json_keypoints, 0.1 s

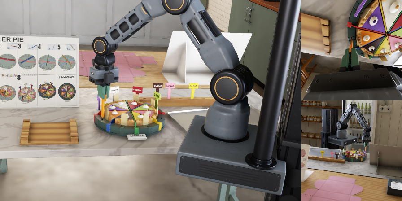R 526 -111 139, 0 0 -100, -64 -77 0, 3. Base. Camera 0 1353 721, 21 -91 -36, -96 -26 8
{"arm": {"points": [525.8, -111.0, 258.5, 533.0, -102.1, 138.5, 518.4, -119.6, 138.5]}, "base": [0.0, 0.0, 0.000]}

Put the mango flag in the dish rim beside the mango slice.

{"arm": {"points": [525.8, -110.9, 255.4, 532.1, -103.1, 135.5, 519.3, -118.5, 135.4]}}
